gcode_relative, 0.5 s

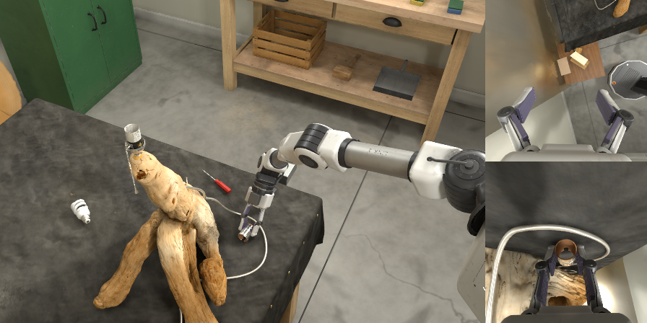R 404 -668 24, 47 39 -79, -64 77 1, 32. L 585 236 695, 39 -19 -90, -85 -45 -27, 96. Camera 710 244 1282, -21 -68 -70, -95 31 -1

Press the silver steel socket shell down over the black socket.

T1 G91 G1 X3.5 Y-0.7 Z61.0 A-0.3 B-1.9 C5.2 S0.1
